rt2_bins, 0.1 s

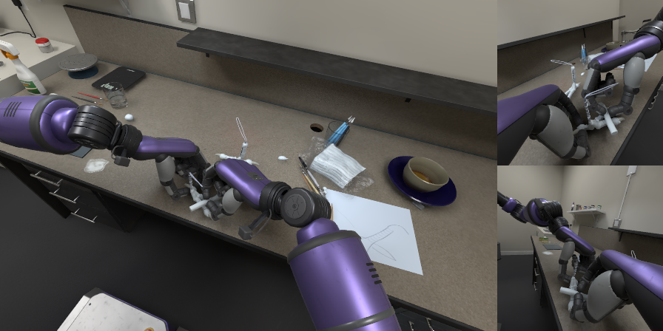R 638 -243 34, -14 52 -84, 70 65 30, 0, tips 30 65 196, 32 96 198, 12 78 114, -18 73 102, -38 71 93. L 675 -168 6, -16 -34 -93, -91 41 0, 3, tips 29 -59 195, 31 -100 198, 12 -76 119, -18 -72 107, -37 -71 97. Camera 306 -460 656, 63 18 -76, 34 -94 5

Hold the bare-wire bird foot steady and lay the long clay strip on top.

0 128 128 127 128 128 128 255 128 128 128 128 128 128 128 128 128 128 128 128 128 128 128 128 128 128 128 128 128 255 128 128 128 128 128 128 128 128 128 128 128 128 128 128 128
